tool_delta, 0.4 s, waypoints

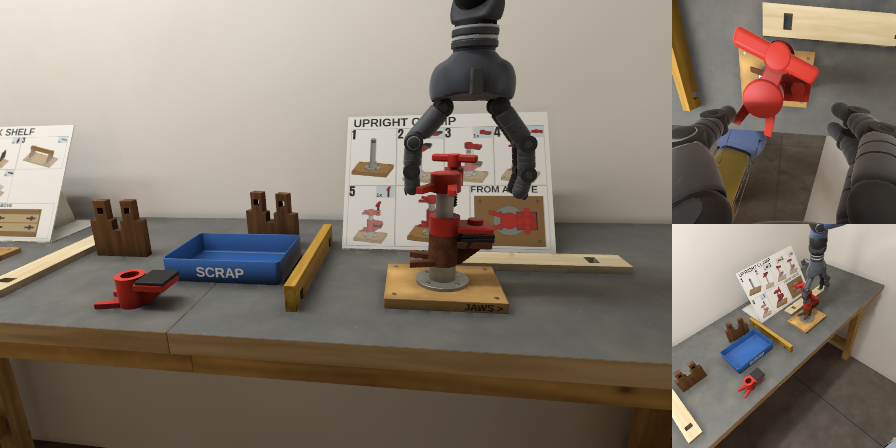R 183 125 607, -1 100 0, 99 1 -15, 125, tips 0 -76 176, 15 72 178, -15 72 178. Base. Camera 311, -1 29 96, 100 3 0

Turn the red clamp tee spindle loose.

R465540500500500517498t500503501i500500500m500500500
